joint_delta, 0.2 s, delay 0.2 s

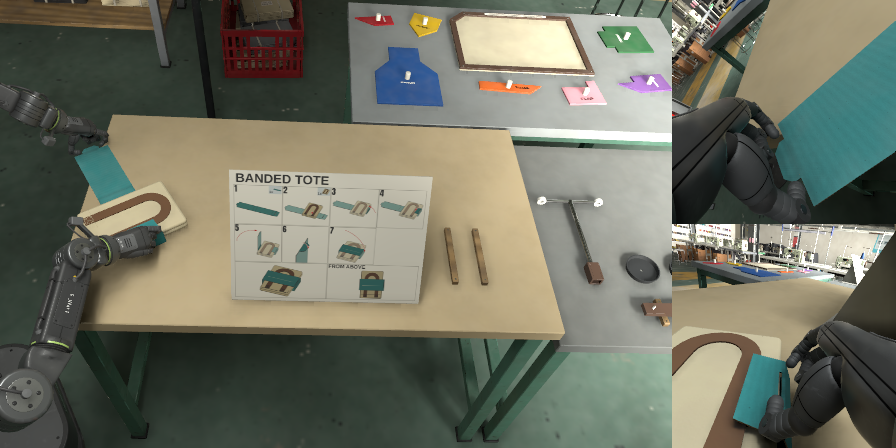R joints 42 39 -61 107 10 -53 95, 582 -78 35, 33 51 -80, 94 -27 21, 21, tips 14 16 90, 13 63 92, 5 37 62, -8 34 56, -18 33 50. L joints 95 55 -123 97 49 -38 70, 578 289 -1, 1 -1 -100, -100 -1 -1, 32, tips 13 -9 92, 13 -71 92, 5 -37 62, -8 -34 55, -18 -33 50. Torso joints 657. Base. Camera 446 -974 1157, 38 49 -79, 83 -55 6

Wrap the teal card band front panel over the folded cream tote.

R497498498496491504501502t498498500i499501499m500500500r500500500l500500500 L496497499498497497502495t500496499i500505500m500500500r500500500l500500500 B500500500
